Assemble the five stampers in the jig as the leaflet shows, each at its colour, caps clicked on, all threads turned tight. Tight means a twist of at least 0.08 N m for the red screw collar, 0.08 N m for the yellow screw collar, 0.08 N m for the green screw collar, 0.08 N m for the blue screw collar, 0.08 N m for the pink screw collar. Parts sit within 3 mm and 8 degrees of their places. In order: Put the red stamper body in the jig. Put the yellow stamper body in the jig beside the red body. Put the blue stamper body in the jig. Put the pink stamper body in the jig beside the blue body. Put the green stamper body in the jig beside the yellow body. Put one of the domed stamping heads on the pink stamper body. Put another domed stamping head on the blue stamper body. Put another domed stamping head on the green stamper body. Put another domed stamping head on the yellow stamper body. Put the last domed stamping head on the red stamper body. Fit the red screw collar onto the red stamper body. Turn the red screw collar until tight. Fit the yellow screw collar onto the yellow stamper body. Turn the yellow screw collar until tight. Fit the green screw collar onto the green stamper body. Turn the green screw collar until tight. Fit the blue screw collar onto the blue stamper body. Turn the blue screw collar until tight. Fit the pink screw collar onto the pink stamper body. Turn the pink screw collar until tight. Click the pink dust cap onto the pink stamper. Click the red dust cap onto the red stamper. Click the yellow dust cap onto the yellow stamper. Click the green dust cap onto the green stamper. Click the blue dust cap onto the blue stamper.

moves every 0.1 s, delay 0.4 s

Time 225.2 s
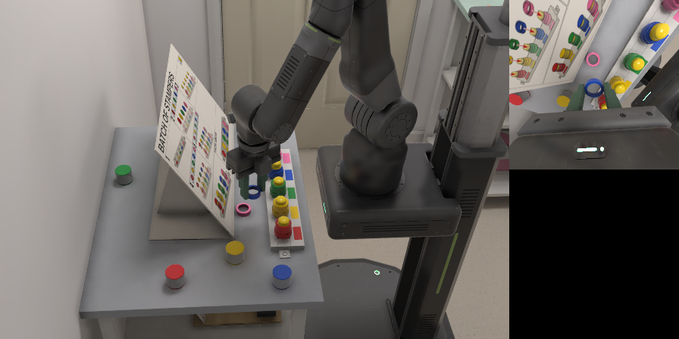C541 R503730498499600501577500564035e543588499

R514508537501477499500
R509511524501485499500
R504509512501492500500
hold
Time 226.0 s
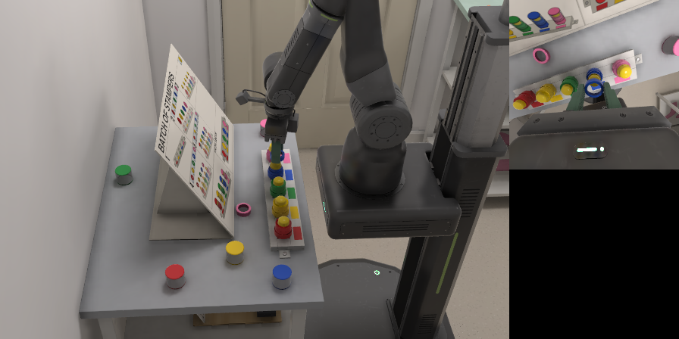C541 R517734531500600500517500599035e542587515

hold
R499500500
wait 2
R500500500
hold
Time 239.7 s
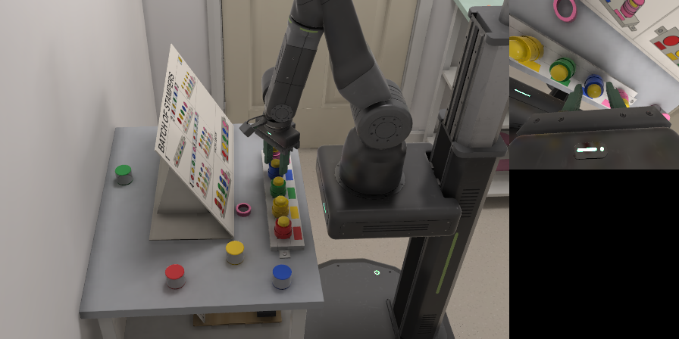C541 R516743531500600500428500569045e525593515

R501500500500454500500
R500499500500466500484
R500499500500481500500
hold
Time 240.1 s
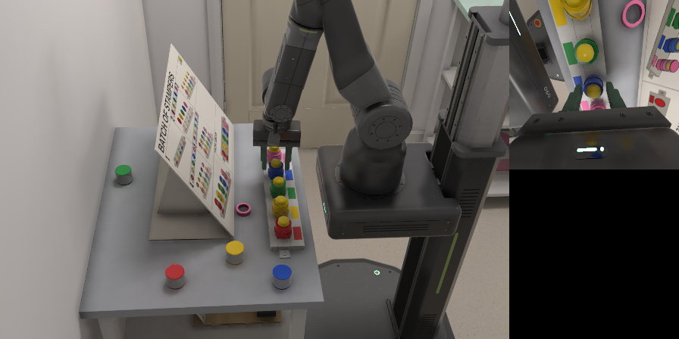C541 R516743531500600500400500492045e525593515

hold
R501500500500503500500
R501501500500516500500
R500501500500532500500
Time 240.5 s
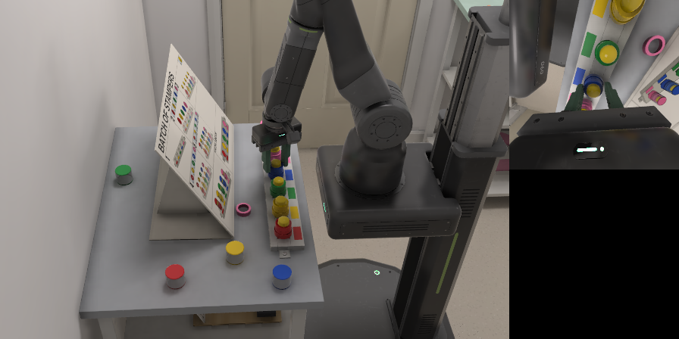C541 R516743531500600500412500452036e525593515

R500501500500544500500
R500501500500550500500
R500501500500544500500
R500501500500535500500
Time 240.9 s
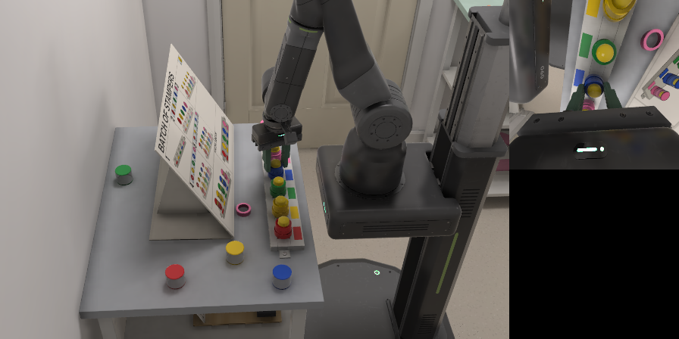C541 R516743531500600500406500466035e525593515

R500501499500535500500
R501501499500538500500
R501501499500533500500
R500500500500525500500
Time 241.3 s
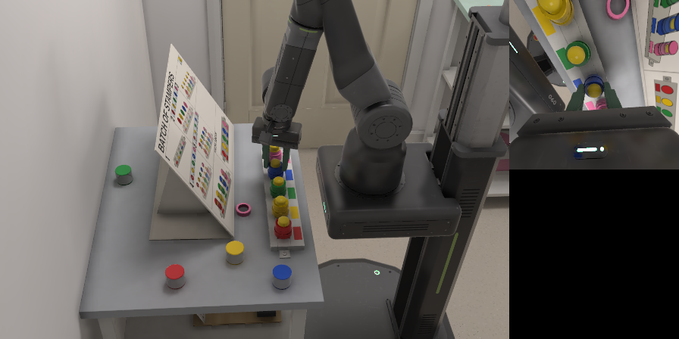C541 R516743531500600500404500529035e525593515

R500500500500517500500
R500500500500511500500
hold
R501500500500503500500
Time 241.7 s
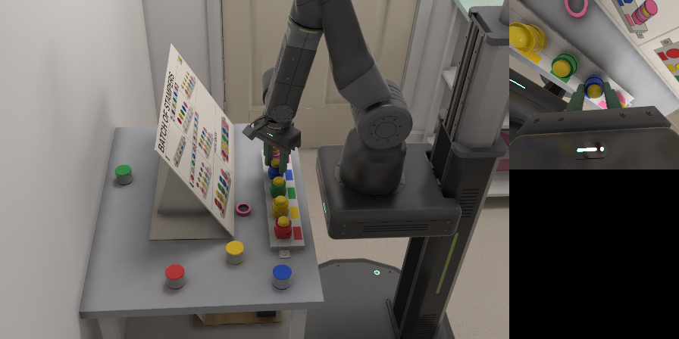C541 R516743531500600500428500569035e525593515

hold
hold
R501500500500501500512
hold
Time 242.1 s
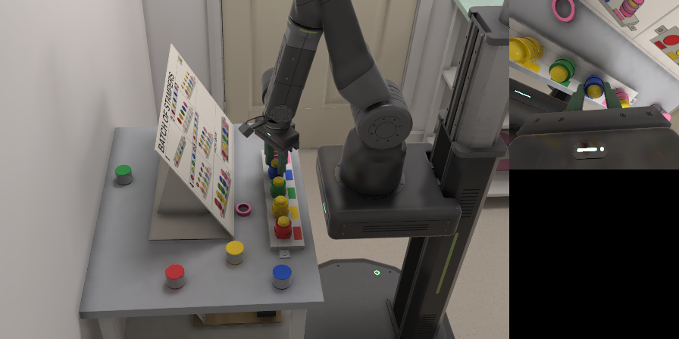C541 R516743531500600500437500577035e525594515

hold
hold
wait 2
R500498500
R499490499500498500500
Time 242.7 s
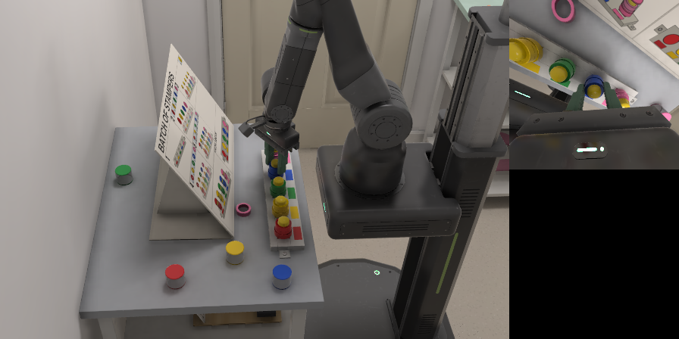C541 R516743531500600500437500578045e525594515

R499482498500494500507
R496482495500484500500
R491487491500473500500
R487491487500462500500
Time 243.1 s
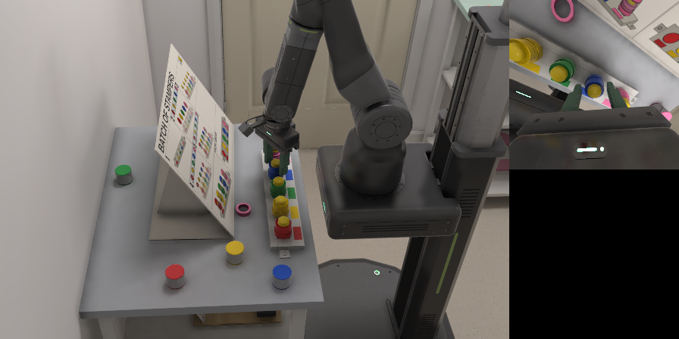C541 R516742531500600500438500578047e525593515

R485493485500455500500
R484496485500452500500
R484498485500451500500
R484501484500451500500
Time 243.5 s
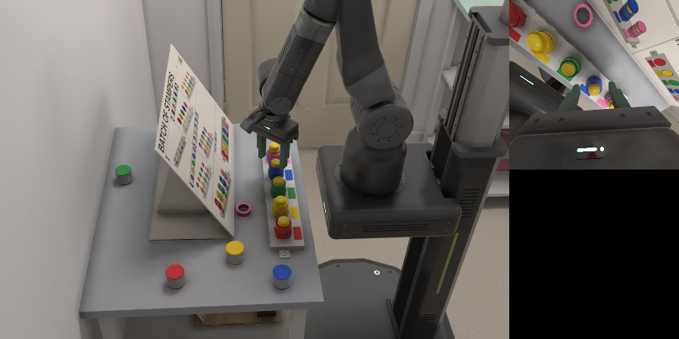C541 R513736528500600500417500556054e536589514

R486503484500451500500
R487506482500451500500
R488509480499451500500
R489511478499451500500
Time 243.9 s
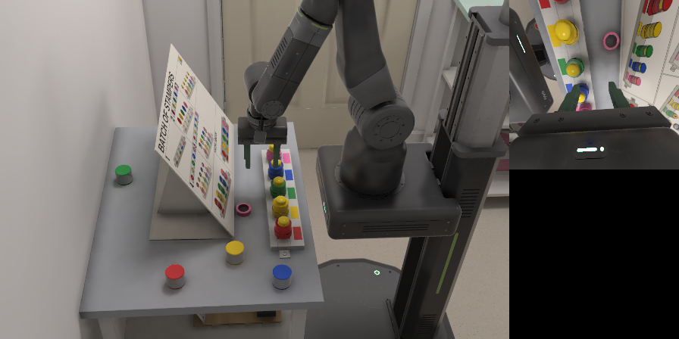C541 R506734521500600501401500489054e537589511

R491513478500451500500
R492514479500454500500
R493514481500459500500
R495514485500468500500
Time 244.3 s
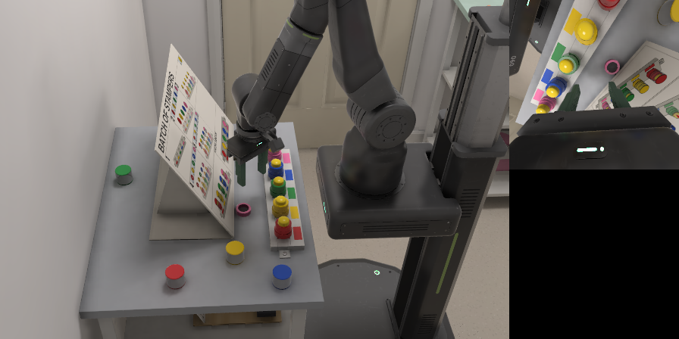C541 R501737513500600500433500425054e532591506

R496513490500478500500
R498508495499489500500
R500503499
R501500501500500500500
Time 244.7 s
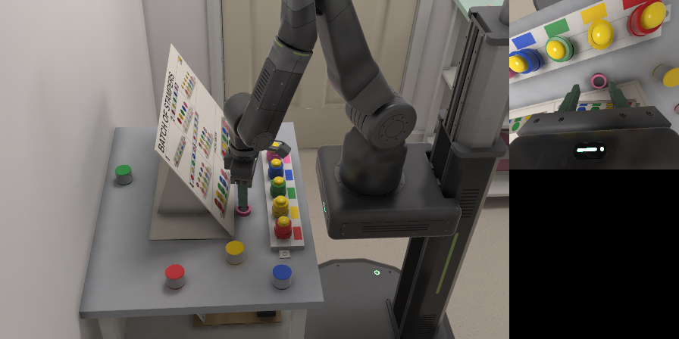C541 R497743504500600500492500400054e524596498

hold
hold
hold
hold
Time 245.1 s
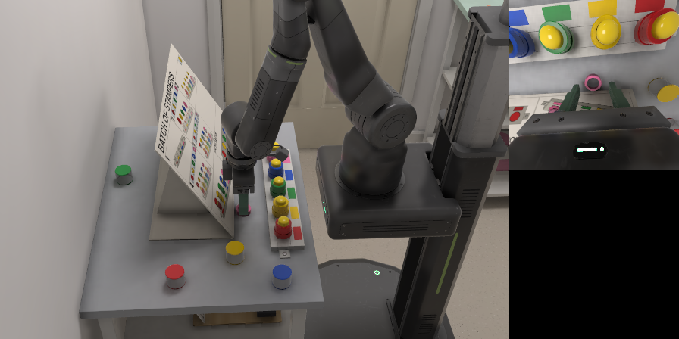C541 R496746502500600500506500400054e520599495

hold
R502499501
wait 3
R501507500
R501513500
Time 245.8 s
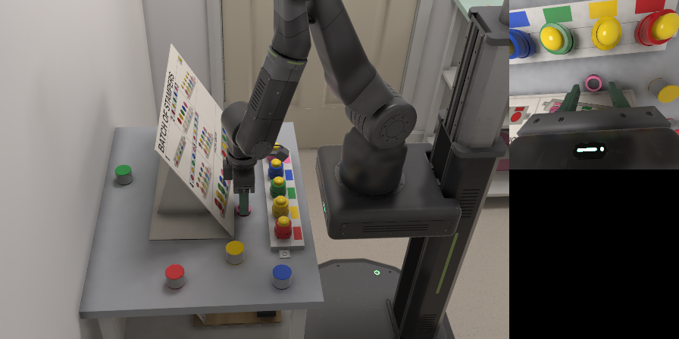C541 R497746502500600500506500400054e520598495

R501514500
R501510501
R501506501
R500503500500500500474
R500502500
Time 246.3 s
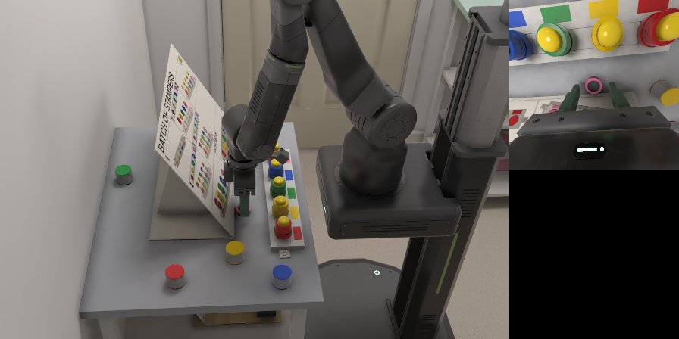C541 R497749502500600500506500400054e517601493

hold
hold
hold
hold
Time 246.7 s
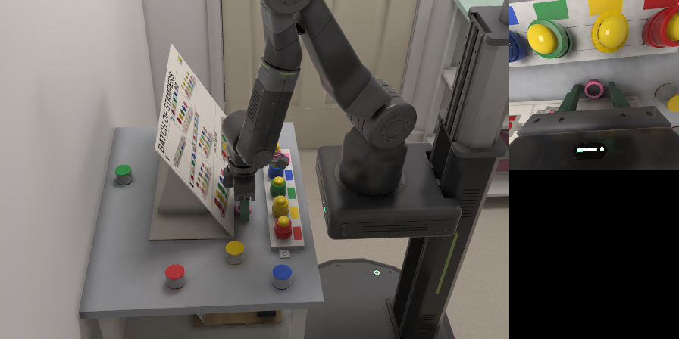C541 R497752503500600500506500400054e513603492

R501498501500499500500
R502489503500496500500
R503480506500491500504
R505477513499479500500
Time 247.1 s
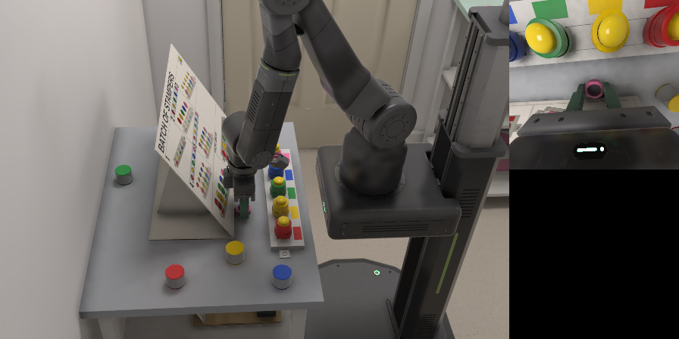C541 R497753503500600500506500400035e513604492

R508479520500466500500
R510481525500457500500
R511483528500453500500
R511484529500451500500
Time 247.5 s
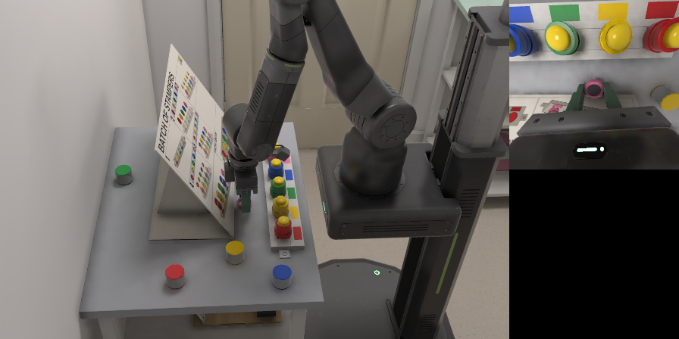C541 R498747504500600500517500401035e518600494

R511485529500451501500
R513487529501451500500
R513489529501450500500
R513490528501450500500
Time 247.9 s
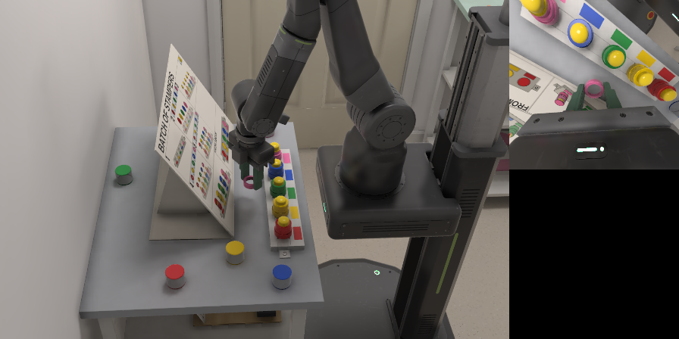C541 R502739515500600499572499430035e527593504

R514492529500451500500
R514494529500451500500
R513496529501451500500
R512497527501453500500
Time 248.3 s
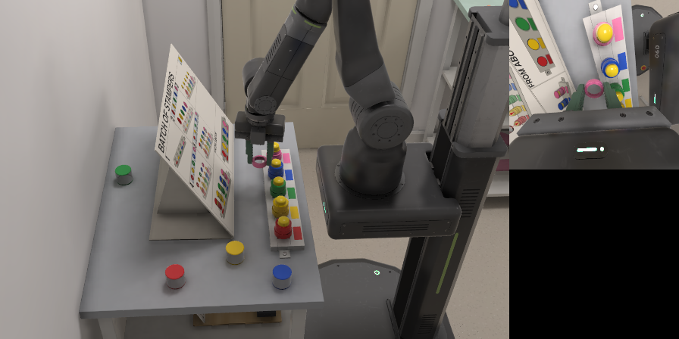C541 R507734528500600500600500496035e535589513

R512499524500458500500
R509504518500468500500
R506507513501478500500
R503505506501488500500
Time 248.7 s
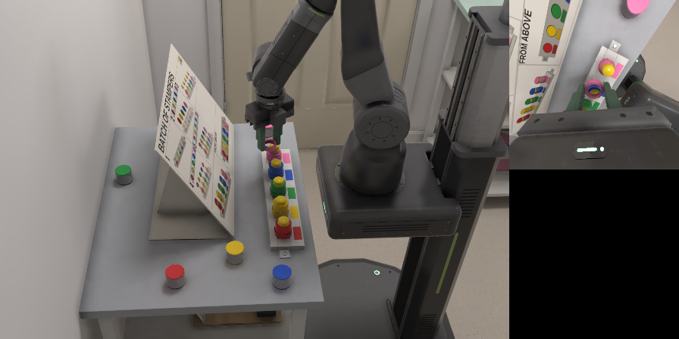C541 R512732540500600500578500563035e541587520

hold
hold
R500500500
R500501500
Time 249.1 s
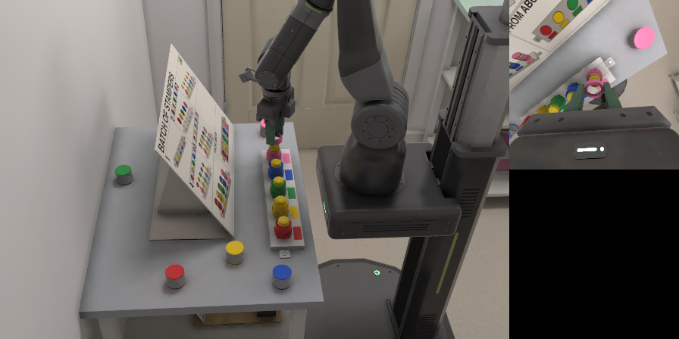C541 R516733547500600500546500589035e539588524

R499506500
R499511500
R499513500
R499513500
R500510500
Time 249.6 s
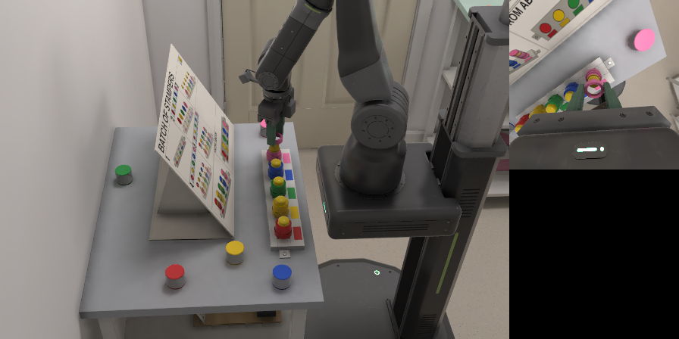C541 R516734547500600500544500590035e538588525

R500507500
R501505500
R501505499500502500500
R501503500500515500500
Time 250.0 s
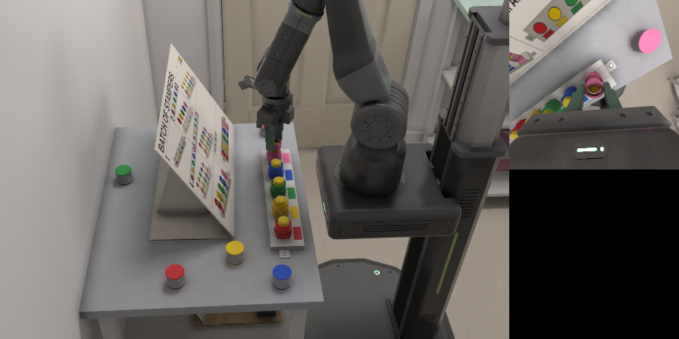C541 R515739547500600500544500590035e530591527

R501501500500531500500
R501501500500545500500
R502501500500553500500
R502501500500555500500
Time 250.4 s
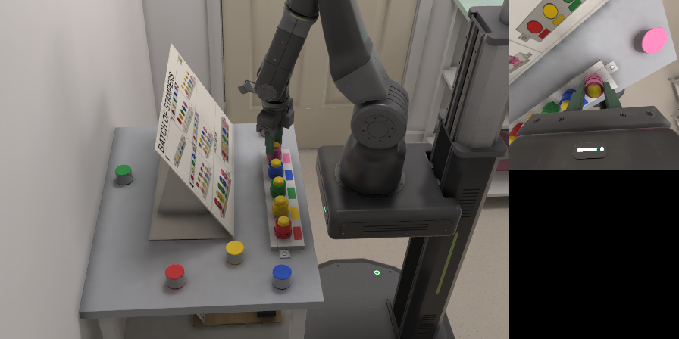C541 R515742548500600500545500589035e526593528

R502501500500556500500
R502501499500556499500
R502501499500556499500
R502501499500556500500
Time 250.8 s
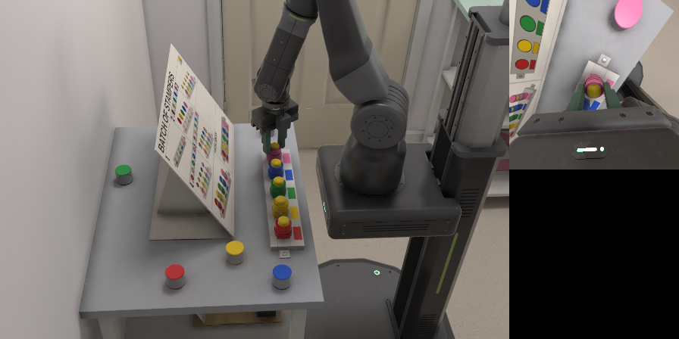C541 R515742548500600500587500548035e526593528

R502501499500557500500
R502501498500557499500
R502501498499556499500
R502501498499556500500
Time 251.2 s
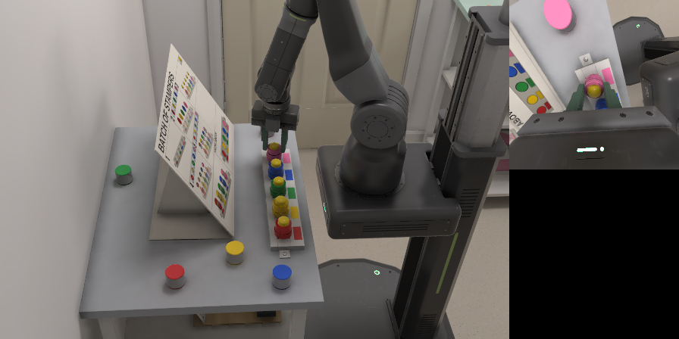C541 R515742548500600500595500470035e526593528

R502501498500556500500
R501501498500556499500
R501501498499556499500
R501501498499556500500
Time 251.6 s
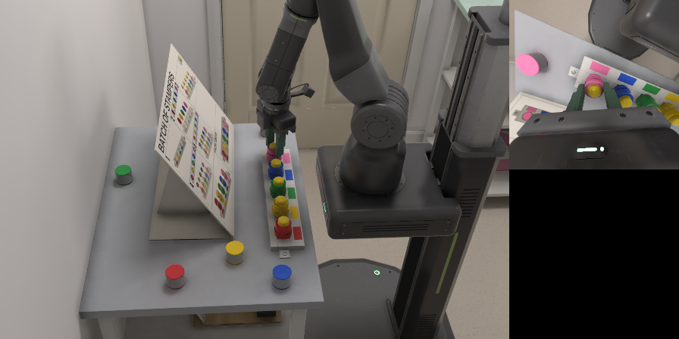C541 R516742547499600500542500409035e526593528

R500501498499556500500
R500501498499556500500
R500501499499556500500
R499501499500556500500
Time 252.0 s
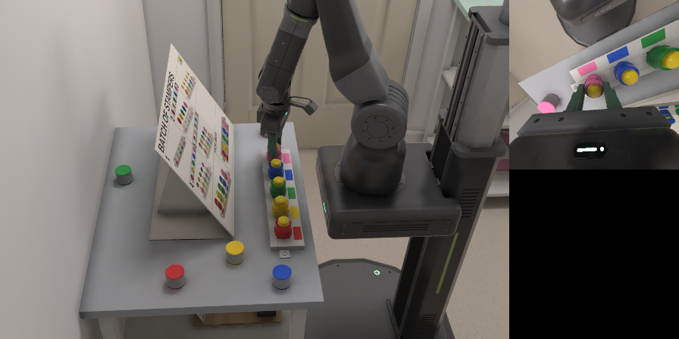C541 R516742547500600500462500407035e526594528

R499501499500557500500
R499501499500556500500
R499501500499556500500
R499501500500556501500
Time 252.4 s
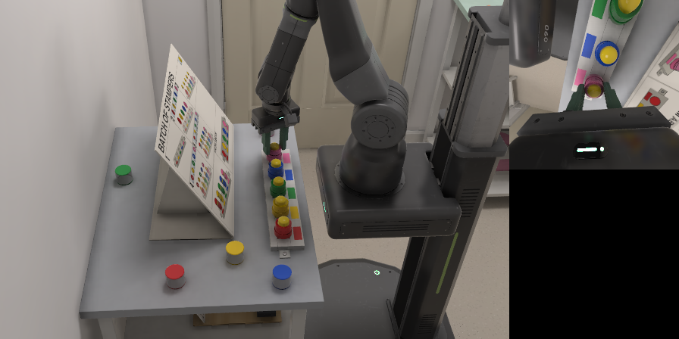C541 R515742547500600500407500464035e526594528

R500501500500557501500
R500501500500556500500
R500501501500554500500
R500501501500545500500
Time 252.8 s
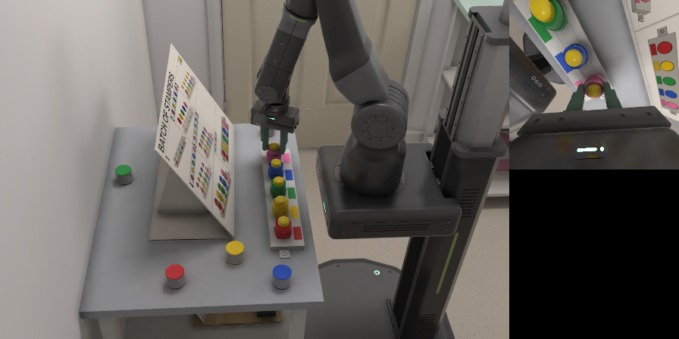C541 R515742547500600500410500544035e526594528

R500501500500533500500
R500500500500518500500
hold
hold
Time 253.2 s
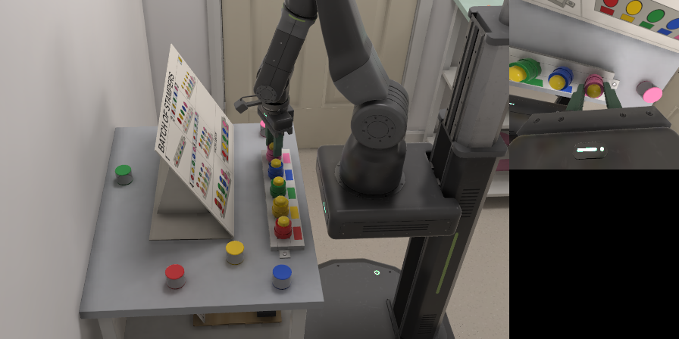C541 R515742547500600500470500595035e525594528

R501500500500500500510
hold
hold
hold
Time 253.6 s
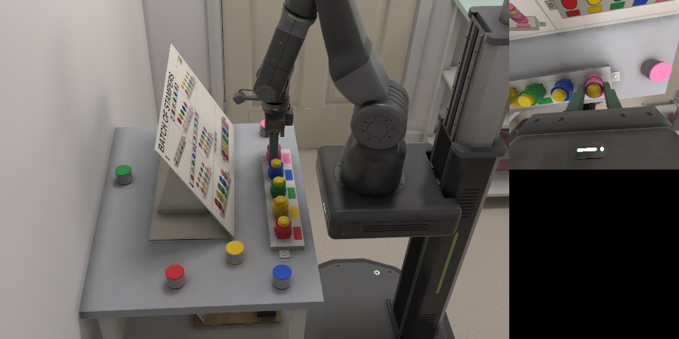C541 R515742547500600500501500600035e526594528

R500500500500498500500
R501500499500484500500
R502499499500468500500
R502499499500456500500
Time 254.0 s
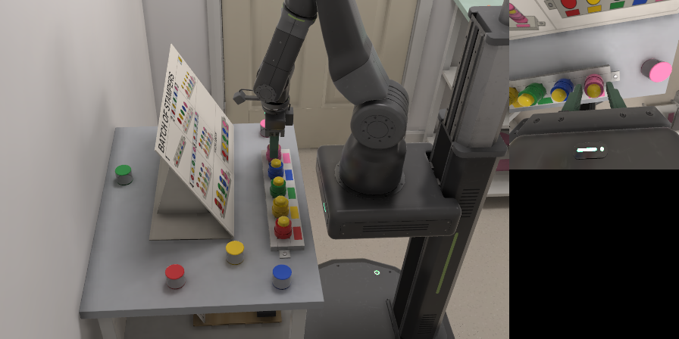C541 R515742547500600500501500600045e526594528

R501499499500449500500
R500500500500445500500
R500500500500444501500
R500500500500444501500
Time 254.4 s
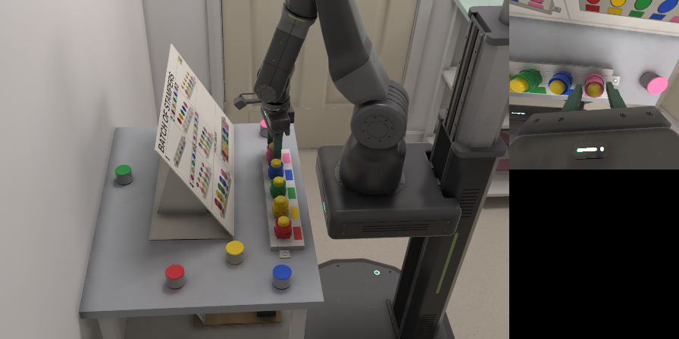C541 R515742547500600500469500595045e526594528

R501499499500444500500
R501499499500444500500
R500500500500444500500
R500500500500445500500
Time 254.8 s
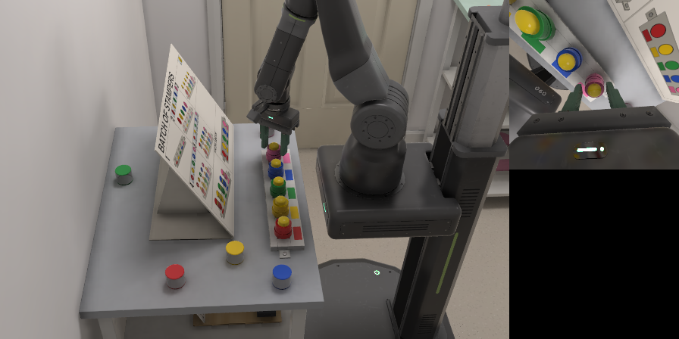C541 R515742547500600500410500544045e526594528

R500500500500445500500
R501500500500444500500
R501500500500444500500
R500499499500444500500
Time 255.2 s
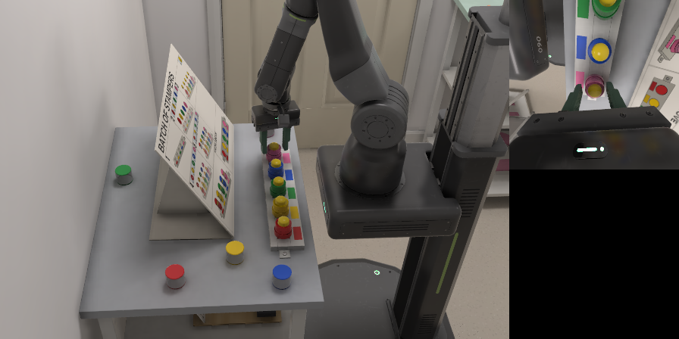C541 R515742547500600500407500464045e526594528

R500499499500444500500
R501500500500444500500
R501500500500445500500
R500500500500445501500
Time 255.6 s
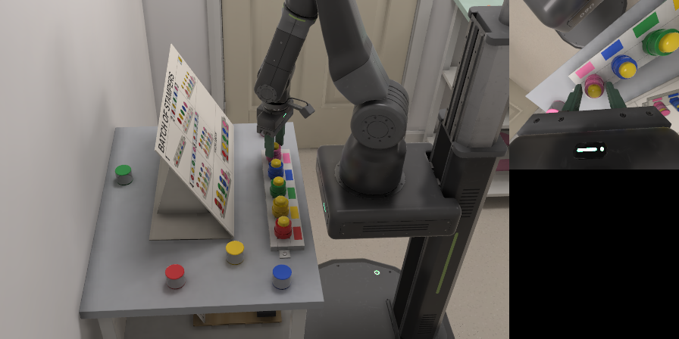C541 R515742547500600500463500407045e526594528

R500500500500444501500
R501500500500444500500
R501499500501444500500
R500499499501444500500
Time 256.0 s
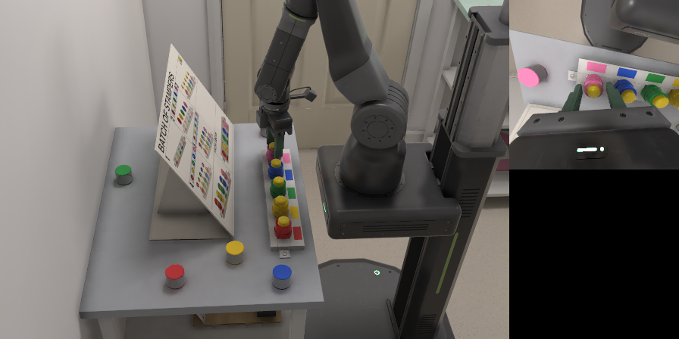C541 R515742547500600500543500410045e526594528

R500500499500444500500
R500500500500445500500
R500500500500445500500
R501499500500444500500
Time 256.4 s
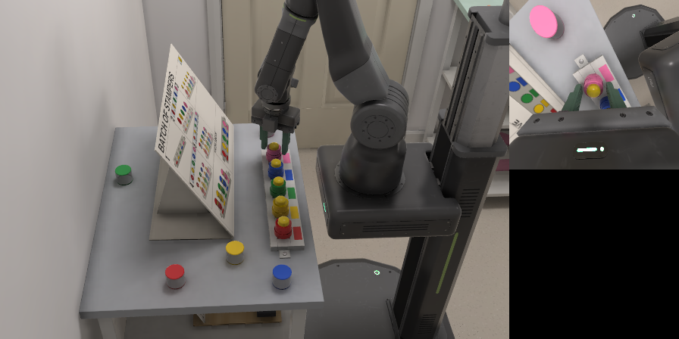C541 R515742547500600500595500470045e526594528

R501500500500446500500
R500500500500456500500
R500500499500468500483
R500499499500482500500
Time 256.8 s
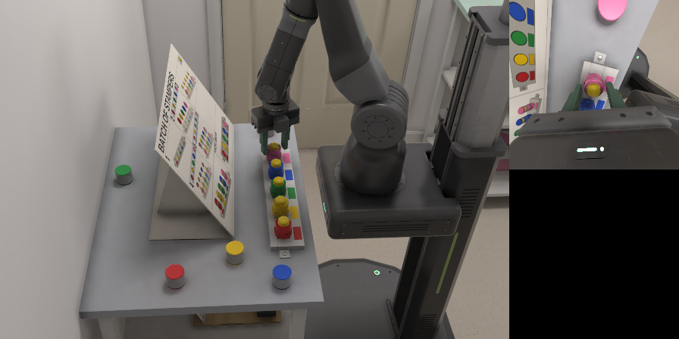C541 R515742547500600500587500549045e526594528

hold
hold
R501500500500503500500
R501500500500516500500
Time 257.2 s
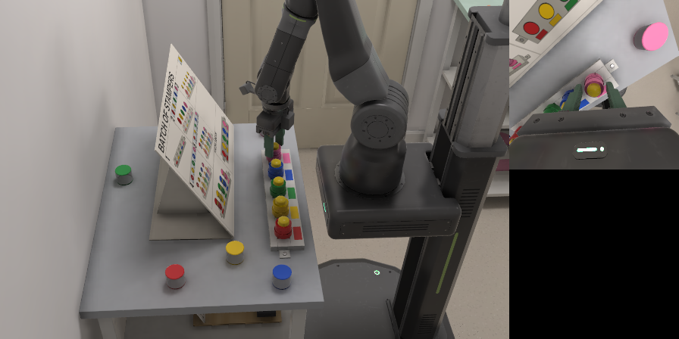C541 R515742547500600500545500589044e526594528

R501500500500532500504
R500500500500545500500
R500500500500552500500
R501500500500555500500
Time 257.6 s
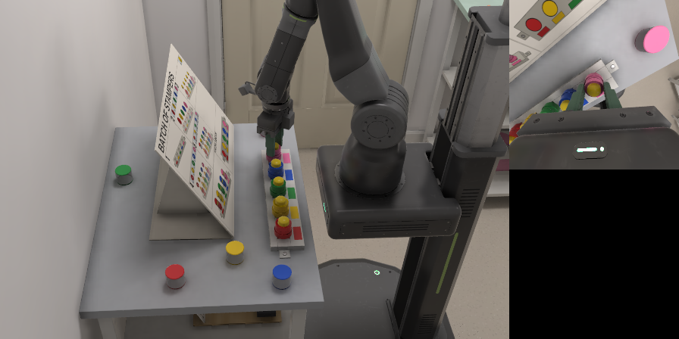C541 R515742547500600500547500588035e526594528

R501500500501556500500
R501500500501556500500
R501500500500555500500
R501500500500555500500
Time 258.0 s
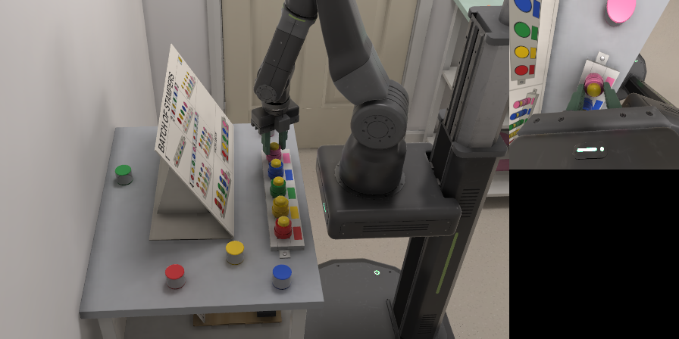C541 R515742547500600500592500540035e526594528

R501500500500556499500
R501500500500556499500
R501500500500556500500
R502500499500556500500
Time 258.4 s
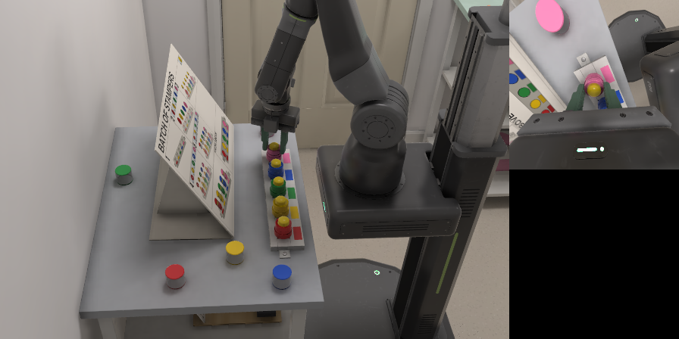C541 R515742547499600500592501460035e526594528

R502500499500556500500
R501500499499556500500
R501501499499556500500
R501501500500556499500
